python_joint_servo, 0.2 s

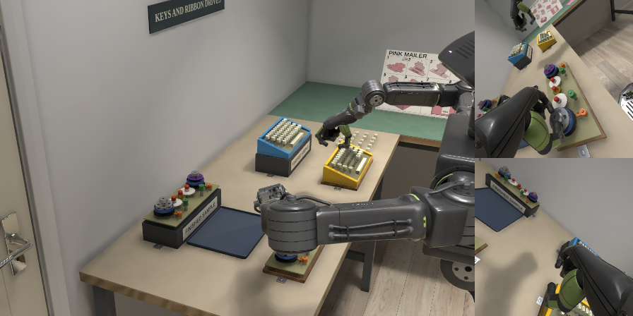R joints 99 90 -96 119 71 -60 33, 434 -399 1001, 1 -1 -100, 100 1 1, 18, tips 17 24 107, 17 71 108, 6 44 74, -10 40 66, -22 39 59. L joints 91 36 -110 102 102 -35 -25, 441 34 889, 0 -2 -100, -15 99 -2, 10, tips 21 -29 107, 18 -63 109, 7 -45 63, -10 -42 56, -22 -42 51. Torso joints 424. Base. Camera 66 1184 1687, 37 -83 -41, -91 -41 0
right.servo_j([1.725, 1.571, -1.675, 2.075, 1.246, -1.049, 0.580])
right.gripper.move(0.018)
right.move_thumb(0.017, 0.024, 0.107)
right.move_index(0.017, 0.071, 0.108)
right.move_middle(0.006, 0.044, 0.074)
right.move_ring(-0.010, 0.040, 0.066)
right.move_little(-0.022, 0.039, 0.059)
left.servo_j([1.592, 0.623, -1.922, 1.778, 1.788, -0.606, -0.429])
left.gripper.move(0.010)
left.move_thumb(0.021, -0.029, 0.107)
left.move_index(0.018, -0.063, 0.109)
left.move_middle(0.007, -0.045, 0.063)
left.move_ring(-0.010, -0.042, 0.056)
left.move_little(-0.022, -0.042, 0.051)
torso.move(0.424)
base.move(0.000, 0.000, 0.000)

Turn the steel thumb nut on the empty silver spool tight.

right.gripper.move(0.019)
right.move_thumb(0.016, 0.024, 0.107)
right.move_index(0.017, 0.071, 0.107)
right.move_ring(-0.010, 0.040, 0.065)
right.move_little(-0.021, 0.039, 0.059)
left.servo_j([1.524, 0.596, -1.822, 1.682, 1.972, -0.769, -0.796])
left.gripper.move(0.000)
left.move_thumb(0.020, -0.049, 0.096)
left.move_index(0.022, -0.042, 0.096)
left.move_middle(0.007, -0.045, 0.062)
left.move_little(-0.021, -0.042, 0.051)
